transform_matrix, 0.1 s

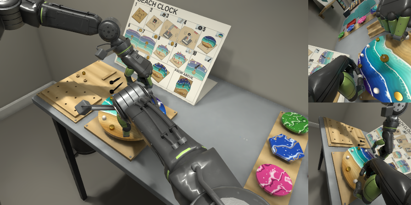R 427 27 64, 0 0 -100, 52 86 0, 8, tips 17 30 106, 18 64 108, 6 43 74, -10 41 66, -22 39 60. L 564 156 56, 0 1 -100, -56 83 1, 2, tips 18 -34 106, 18 -57 108, 7 -45 62, -10 -42 56, -22 -42 51. Base. Camera 204 -349 571, 48 56 -68, 79 -61 6
right matrix: -0.856 0.517 -0.002 0.427 0.517 0.856 0.005 0.027 0.005 0.003 -1.000 0.064; gripper: 0.008; thumb: 0.017 0.030 0.106; index: 0.018 0.064 0.108; middle: 0.006 0.043 0.074; ring: -0.010 0.041 0.066; little: -0.022 0.039 0.060
left matrix: -0.831 -0.557 -0.001 0.564 -0.557 0.830 0.009 0.156 -0.004 0.008 -1.000 0.056; gripper: 0.002; thumb: 0.018 -0.034 0.106; index: 0.018 -0.057 0.108; middle: 0.007 -0.045 0.062; ring: -0.010 -0.042 0.056; little: -0.022 -0.042 0.051
base: 0.000 0.000 0.000

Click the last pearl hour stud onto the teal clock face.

right matrix: -0.856 0.518 -0.003 0.428 0.518 0.856 0.006 0.026 0.005 0.003 -1.000 0.062; index: 0.017 0.063 0.108; ring: -0.010 0.041 0.065
left matrix: -0.830 -0.558 0.000 0.563 -0.558 0.830 0.009 0.157 -0.005 0.007 -1.000 0.053; gripper: 0.000; thumb: 0.018 -0.039 0.104; index: 0.019 -0.053 0.106; ring: -0.010 -0.042 0.057; little: -0.021 -0.042 0.051
